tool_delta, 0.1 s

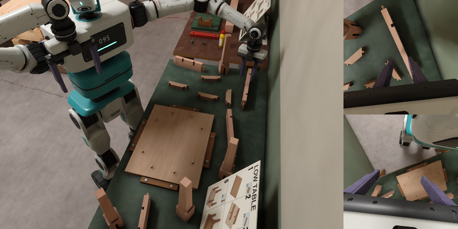R -331 566 705, 0 100 0, 72 0 69, 128. L 368 862 1064, -1 100 0, 84 0 -55, 46. Base. Camera 1765, -2 73 68, 100 3 0

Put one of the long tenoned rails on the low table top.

R500500500 L521506520500501475500 B500500500
